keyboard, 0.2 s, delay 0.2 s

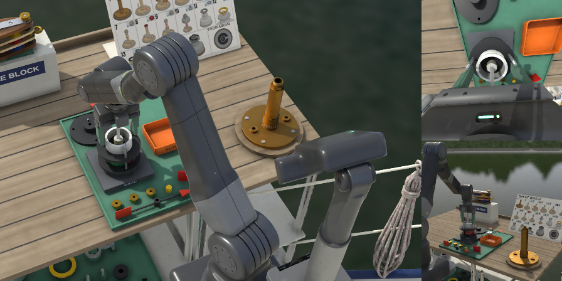R -157 1436 1243, 0 100 0, 89 0 45, 85. Base. Camera 1580, 5 76 65, 100 -6 0

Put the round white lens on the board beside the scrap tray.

> x9
